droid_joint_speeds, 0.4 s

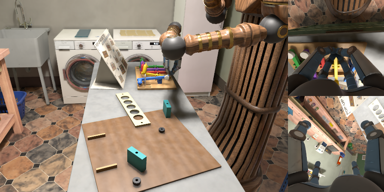R joints -51 115 59 89 -89 -96 -134, 773 -206 614, 57 3 -82, -1 100 3, 195, tips 0 -110 179, 109 0 179, 0 109 179, -109 0 179. L joints -4 79 -93 113 79 -92 63, 365 -217 66, 0 1 -100, -57 82 0, 0, tips 0 10 177, 10 0 177, 0 -9 177, -10 0 177. Torso joints 313. Base. Camera 897 1077 611, -23 -85 -46, -97 25 3

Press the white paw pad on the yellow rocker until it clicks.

[0.01, 0.00, 0.00, -0.01, 0.00, 0.00, 0.00, 0.00, 0.000, 0.000, 0.000, 0.000, 0.000, 0.000, 0.000, 0.000, 0.000, 0.000, 0.000, 0.000, 0.00, -0.05, -0.05, -0.01, -0.07, 0.03, -0.01, 1.00, 0.000, 0.033, 0.019, 0.047, 0.001, 0.029, 0.000, -0.047, 0.029, -0.047, 0.000, 0.028, -0.001, 0.000, 0.000, 0.000]
